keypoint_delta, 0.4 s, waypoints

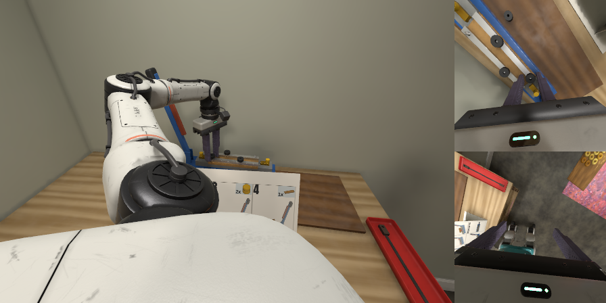R 372 103 -94, 0 100 0, 18 0 -98, 128. L -61 442 674, -1 100 0, -67 -1 -74, 34. Base. Head 80 32. Camera 563, 0 53 85, 100 0 0

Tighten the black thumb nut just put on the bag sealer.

R500500499 L500499500548500486454500512 B500500500
